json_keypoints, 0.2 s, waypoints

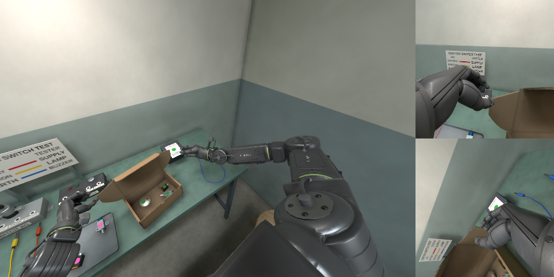R 577 -252 1025, 47 88 1, 79 -42 -45, 22, tips 12 22 105, 18 56 105, 3 57 105, -10 57 102, -23 59 91. L 563 121 1034, 59 -54 -60, -80 -48 -35, 22, tips 12 -22 105, 17 -56 105, 4 -57 105, -10 -57 102, -23 -59 92. Base. Camera 120 -54 1503, 61 -47 -64, -61 -79 0
{"right": {"points": [520.8, -357.4, 1024.3, 561.0, -242.9, 1034.4, 594.0, -260.4, 1015.7], "thumb": [12.3, 22.2, 104.5], "index": [17.6, 56.4, 105.0], "middle": [3.4, 56.7, 105.4], "ring": [-10.4, 57.2, 102.3], "little": [-23.0, 58.7, 91.4]}, "left": {"points": [491.9, 186.3, 1105.5, 545.9, 111.2, 1026.2, 579.5, 131.5, 1041.1], "thumb": [12.1, -21.9, 104.9], "index": [17.3, -56.2, 105.3], "middle": [3.6, -56.8, 105.4], "ring": [-10.1, -57.3, 102.4], "little": [-23.1, -58.8, 91.6]}, "base": [0.0, 0.0, 0.000]}

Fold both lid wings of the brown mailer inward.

{"right": {"points": [502.3, -342.3, 999.6, 566.5, -247.6, 1041.5, 590.3, -258.5, 1008.7], "thumb": [12.4, 21.8, 104.6], "index": [17.6, 56.6, 105.0], "middle": [3.4, 56.3, 105.4], "ring": [-10.4, 57.3, 102.4], "little": [-22.9, 58.6, 91.4]}, "left": {"points": [503.3, 200.8, 1098.1, 549.6, 117.3, 1022.3, 584.3, 140.6, 1029.8], "thumb": [12.2, -21.5, 105.0], "index": [17.3, -56.4, 105.3], "middle": [3.6, -56.6, 105.5], "ring": [-10.2, -57.2, 102.4], "little": [-23.0, -58.7, 91.6]}, "base": [0.1, -0.1, 0.000]}
